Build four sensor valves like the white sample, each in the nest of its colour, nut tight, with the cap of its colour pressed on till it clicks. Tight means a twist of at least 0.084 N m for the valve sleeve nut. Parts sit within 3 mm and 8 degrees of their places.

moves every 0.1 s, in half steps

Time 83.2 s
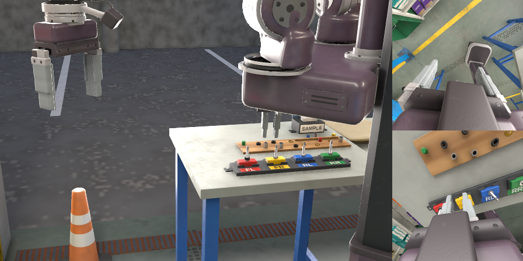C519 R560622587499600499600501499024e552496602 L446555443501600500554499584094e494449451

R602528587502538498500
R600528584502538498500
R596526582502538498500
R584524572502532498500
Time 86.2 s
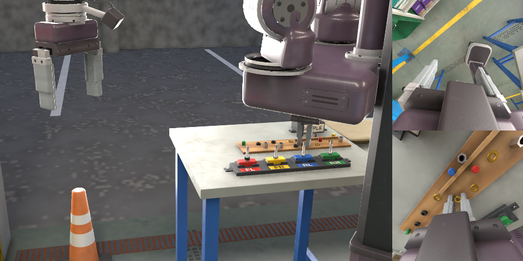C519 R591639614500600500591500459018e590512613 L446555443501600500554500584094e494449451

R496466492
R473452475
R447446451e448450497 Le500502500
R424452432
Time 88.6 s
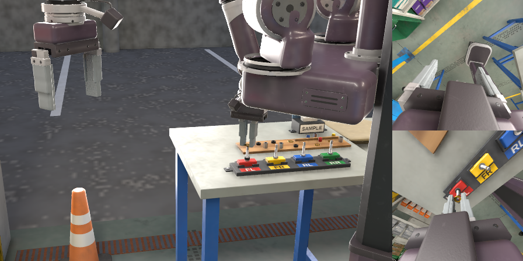C519 R539623569501600500591499458018e525497577 L446555443501600500554499584094e494449451

R504522500
R502526500
R502530500
R502528500
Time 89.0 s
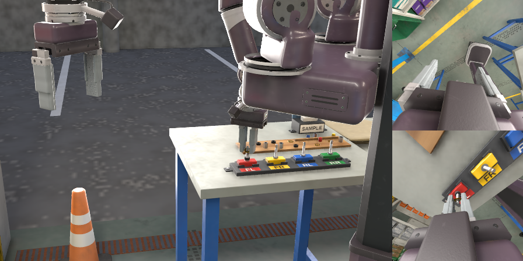C519 R539628569500600500591500458018e524502578 L446555442501600500554499584094e495449451

R502530500
R502520500
hold
R502498500
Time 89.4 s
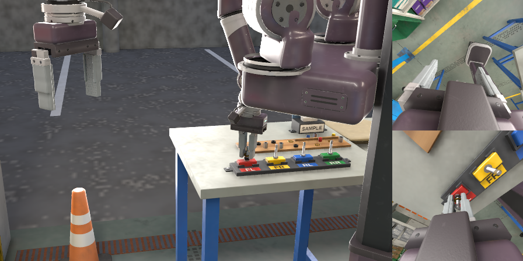C519 R539631569500600500591500458018e523506578 L446555443501600500554499584094e494449451

hold
R502498500500500502510
R502500500500500502506
hold
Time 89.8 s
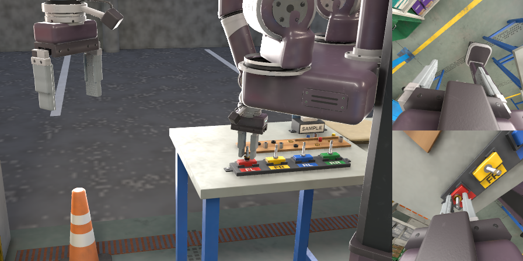C519 R539631569500600500591500458024e524506579 L446555442501600500554499584094e495449451

hold
R502498500
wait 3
R502482500
R504462504500496500500
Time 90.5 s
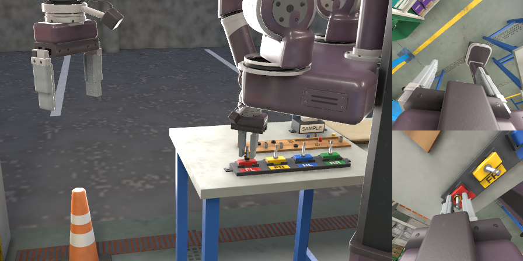C519 R539630569500600500591500458024e524505578 L446555443501600500554499584094e495449451

R513440524500478500500
R527434547500458500500
R542470579500430498500
R553514601502410498500
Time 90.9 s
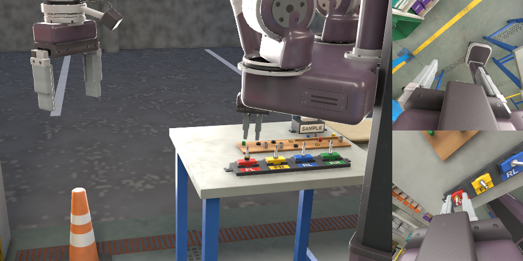C519 R543619578499600500599501488024e534494588 L446556442501600500554499584094e494449451

R557538609502408498500
R555540607502416498500
R548534589502436498500
R538526569502458498500
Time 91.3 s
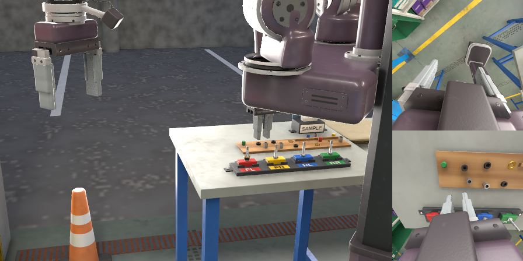C519 R554628600499600499589501545024e552500604 L446555443501600500554499584094e494449451

R527516545502476498500
R517508528502488500500
R508504512
hold
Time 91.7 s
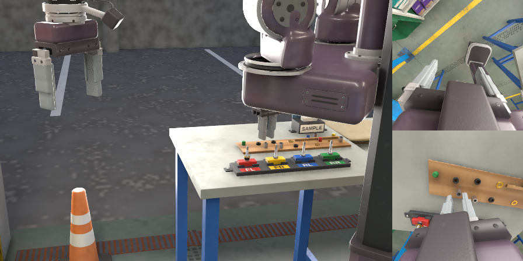C519 R558630606499600499583501555024e558503607 L446555443501600500554499584094e495449451

hold
R500498500
R502502500
R502516500
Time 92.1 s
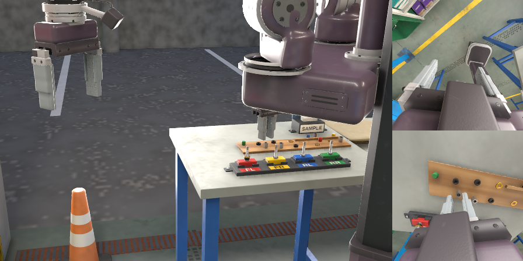C519 R558631607500600500583500555024e557503607 L446555443501600500554499584094e494449451

R502530502
R502534502
R504528502502498498500
R504514500
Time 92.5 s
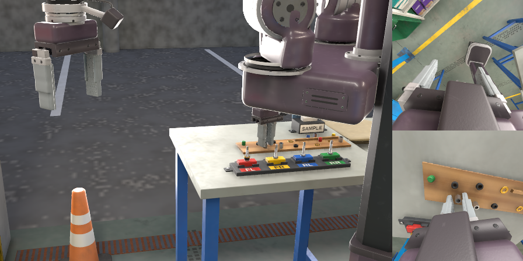C519 R558637607500600500583500555024e557510608 L446555443501600500554499584094e494449451

R502504498
hold
hold
R502498500500500500476
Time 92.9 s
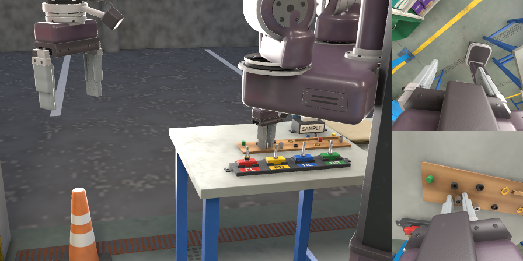C519 R558638607501600501583499556024e557511608 L446555443501600500554499584094e495449451

hold
hold
R500498498
hold
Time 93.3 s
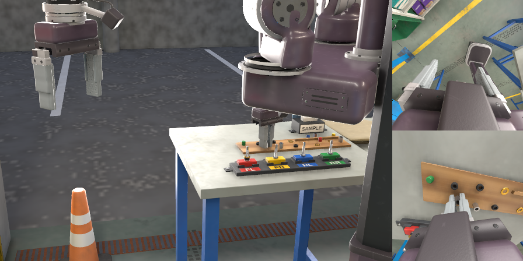C519 R558638607501600500583499556012e557511608 L446555443501600500554499584094e494449451

hold
hold
R502480498
R500458494500496502500
R489436474500476500500
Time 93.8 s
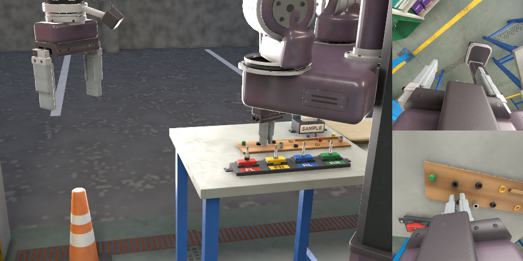C519 R558634607500600501582500557012e557506607 L446555443501600500554500584094e494449451

R479426453498450500500e467428477 Le500502500
R472440439498420500500e455444471 Le500504500
R470464435498396500500
R473478441500386498500
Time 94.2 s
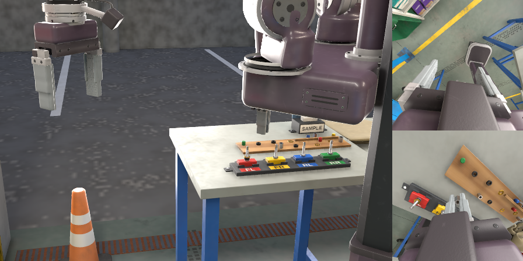C519 R553622596500600500542500591012e549495601 L446555442501600500554499584094e495449451

R477482449500382500500
R481484454498382500500
R481486456498382500500
R481486458500382500500
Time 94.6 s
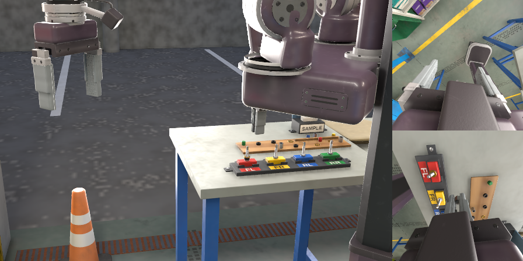C519 R547618586500600500457500590012e540492594 L446555443501600500554500584094e495449451

R483486460500384500500
R483486462500384500500
R485486460500384500500
R483486460500384500500
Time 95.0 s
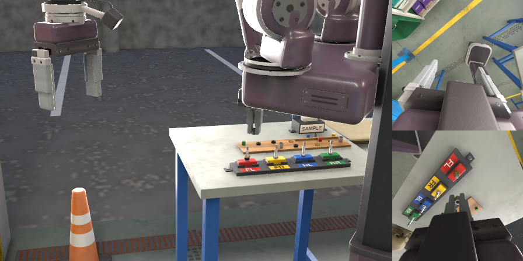C519 R544615577500600500403500526012e534489586 L446555443501600500554500584094e495449451

R483486462500384500500
R485488462500388500500
R487492466498400500500
R491504478498432500500
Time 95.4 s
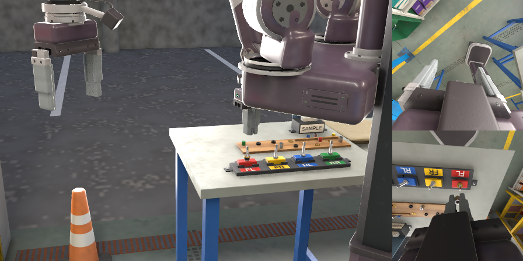C519 R540613570500600500415500448012e528487577 L446555442501600500554499584094e495449451

R496514490498466502500
R500512498500488502500
hold
hold
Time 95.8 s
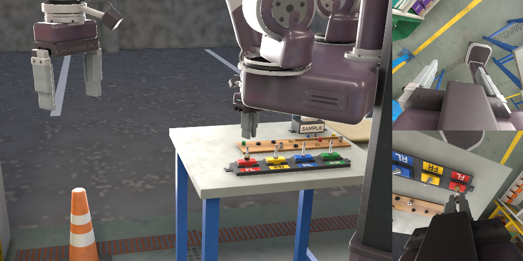C519 R539615568500600500424500435012e527490576 L446555443501600500554499584094e495449451

hold
R502514500502500506500
R500528502506500510500
R502530504508500514500e492544508
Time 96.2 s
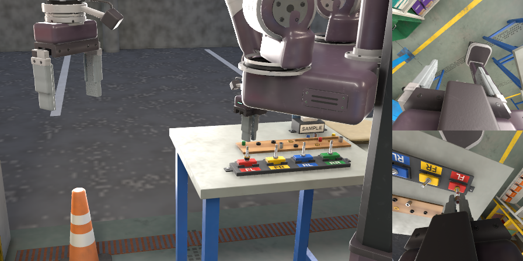C519 R539618568496600502424498435012e526494577 L446555442501600500554499584094e495449451

R502522502508500514500e494536508
R504518500e494530506 Le496496500
R504516498
R504516500
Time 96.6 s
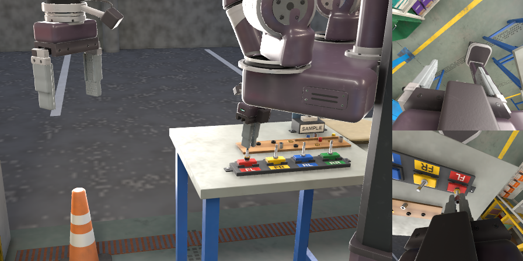C519 R539623569490599505424496435012e525500578 L446555443501600500554499584094e494448451

R502514500498500498500
R502506500
hold
hold
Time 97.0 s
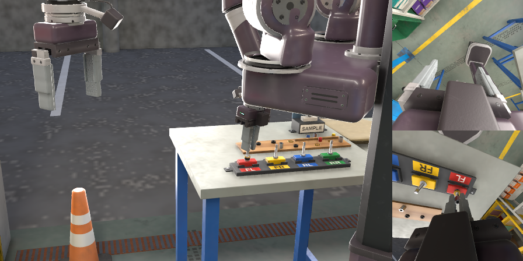C519 R539625569491600504424496435012e525502579 L446555443501600500554499584094e494449451

R502506500496500490500
R500514500492500482500
R500518500492500486500
R500518500496508496500
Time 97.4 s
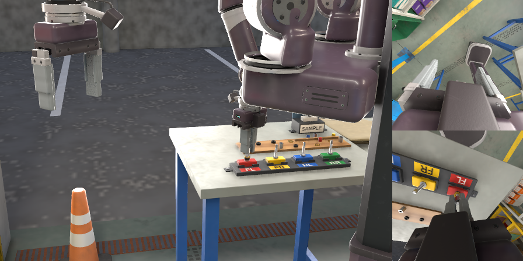C519 R539628569500600500424500435012e523503578 L446555442501600500554499584094e494449451

R502510500500546500500
R502502500500588500500
R502500500500608500500
R502498500500610502500
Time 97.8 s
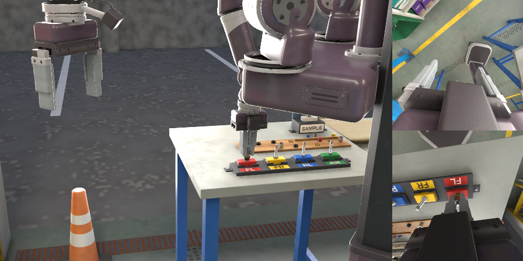C519 R539629569500600500402500482012e523504578 L446555442501600500554499584094e494448451

R502498500500612500500
R502500500500612500500
R502500500500612500500
R502498500500610502500
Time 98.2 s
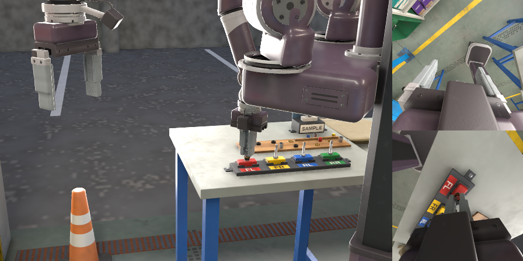C519 R539629569500600500420500560012e523504578 L446555442501600500554499584094e494448451

R502498500498612500500
R502500500498612500500
R502500500500612500500
R502498500500610502500
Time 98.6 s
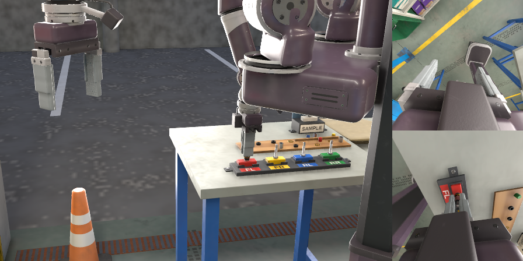C519 R538629569500600500490500599012e524504578 L446555443501600500554499584094e494448451

R502498500500612502500
R502498500498612500500e496502506 Le500500502
R502498500498612500500
R502500500500612502500
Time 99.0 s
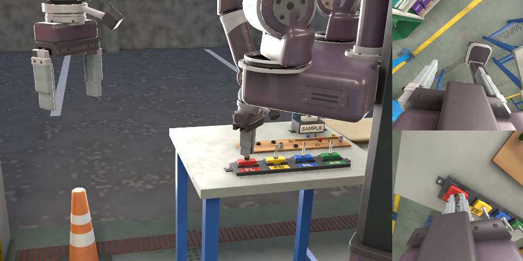C519 R538629569501600500566500575012e523504578 L446555443501600500554499584094e494449451

R502500500500610502500
R502498500498610502500
R502498500498610502500
R502498500500612502500
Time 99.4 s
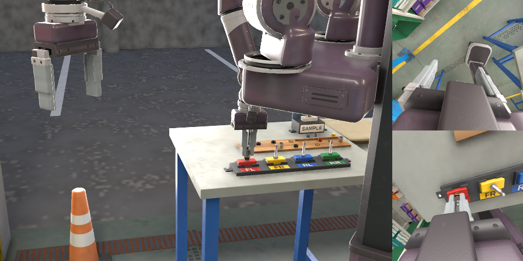C519 R539629569500600499600500503012e524504579 L446555442501600500554499584094e494449451

R502498500500612500500
R502498500500612500500
R502498500500612500500
R502500500500612502500
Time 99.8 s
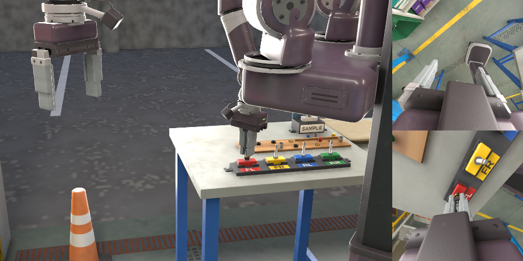C519 R539629569501600500570500428012e524504578 L446555442501600500554499584094e494449451

R502500500500612502500
R502498500500612502500
R502498498500610502500
R502498498500604500500
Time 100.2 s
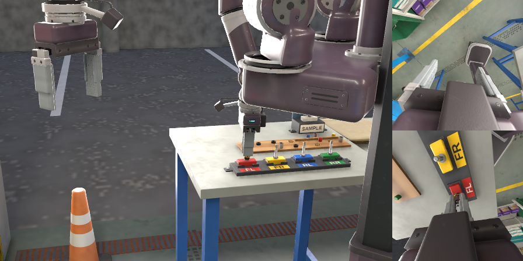C519 R539629569500600500495500400012e524504578 L446555443501600500554499584094e494449451

R502498500500566500500
R502498500500524500500
hold
hold
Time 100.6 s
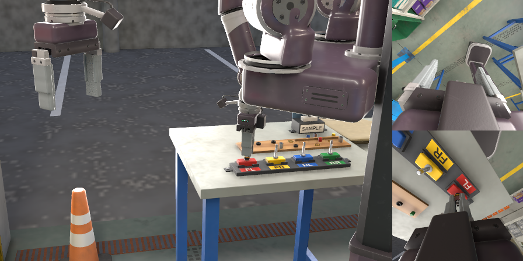C519 R539629569500600500466500406012e524504578 L446555442501600500554499584094e494449451

R502500500500500500512
hold
hold
hold
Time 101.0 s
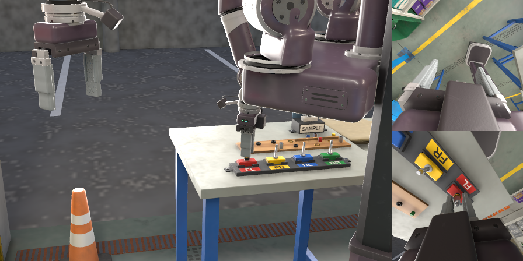C519 R539629569500600500466500406024e524504578 L446555442501600500554499584094e494449451

R502498500500492500500
R502498500500452500500
R502498500500408500500e496500506 Le502500500
R502498500500386500500
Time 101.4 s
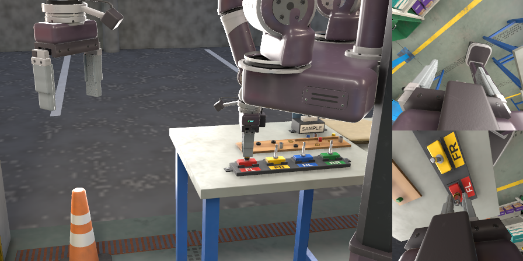C519 R539629569500600500510500400024e523504578 L446555442501600500554499584094e494449451

R502498500500382500500
R502500500500382500500
R502500500500382500500
R502498500500382500500
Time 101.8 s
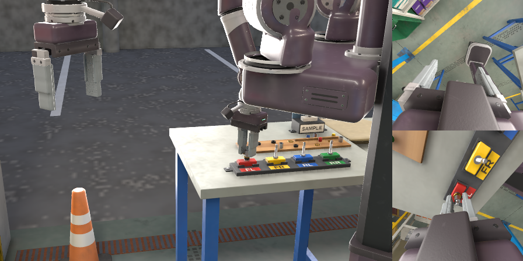C519 R538629569500600500583500444024e523504578 L446555442501600500554499584094e494449451

R502498500500382500500
R502500500500382498500
R502500500502382498500
R502498500500382500500
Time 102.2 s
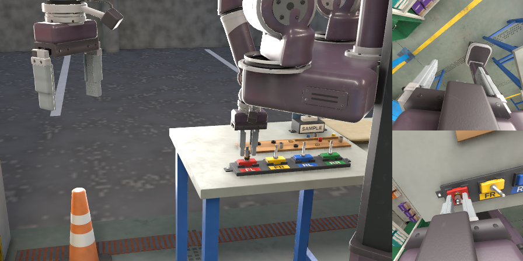C519 R538629569500600500596500527024e523504578 L446555442501600500554499584094e494449451

R502498500500382500500
R502498500500384500500
R504500500500382500500
R504500500502382498500
